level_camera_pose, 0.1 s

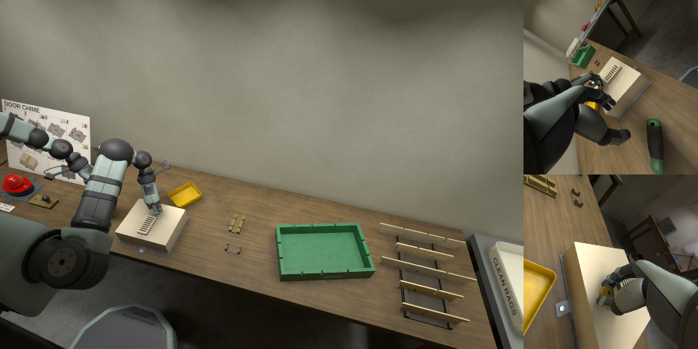R -368 895 650, 0 100 0, 33 0 -94, 18, tips 11 24 104, 20 51 105, 6 57 105, -8 36 47. L -569 824 662, -2 100 -1, -96 -2 27, 47, tips 13 -9 104, 20 -69 105, 5 -69 105, -8 -34 55. Base. Camera 972, 3 72 69, 100 -5 0
R408724412500600500533500406018t500500500i500500500m500500500r500500500 L358706415498600499404498527047t500500500i500500500m500500500r500500500 B500500500

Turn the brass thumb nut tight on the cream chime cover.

R407724412500600500533500406005i501500500m499501500r500499501
